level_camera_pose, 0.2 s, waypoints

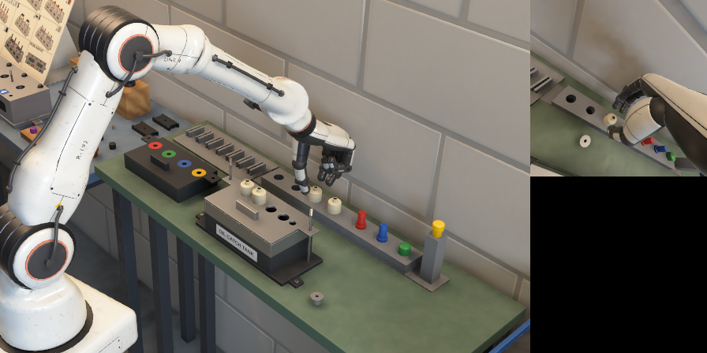R 136 980 1500, 0 100 0, 74 0 67, 42, tips 21 35 177, 34 98 178, 9 98 178, -14 57 93, -30 55 85. Base. Camera 1059, 1 54 84, 100 -2 0
R534745625500600500574500567042t500500500i500500500m500500500r500500500l500500500 B500500500

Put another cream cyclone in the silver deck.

R534748625500600500574499567043t500499500m500499500
